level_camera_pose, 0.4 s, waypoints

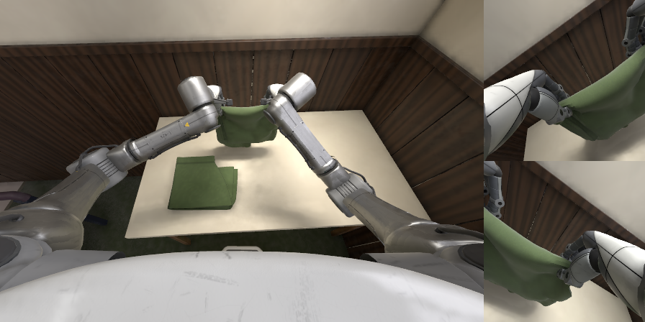R 109 476 550, -9 98 17, -8 -17 98, 5, tips 17 41 133, 27 62 135, 6 63 135, -11 60 133. L -87 476 544, 9 98 17, -2 17 -98, 4, tips 17 -41 134, 26 -60 136, 7 -61 136, -12 -53 131. Base. Camera 763, 0 84 54, 100 0 0
R527619387491598517492483598005t500500500i500500500m500500500r500500500 L478619386509598517498517402004t500500500i500500500m500500500r500500500 B500500500

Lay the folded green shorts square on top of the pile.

R491621398490598517491482598000t504534483i495480491m499488494r500497499 L442622396509598517499517402000t505461480i494523489m499514494r500505497
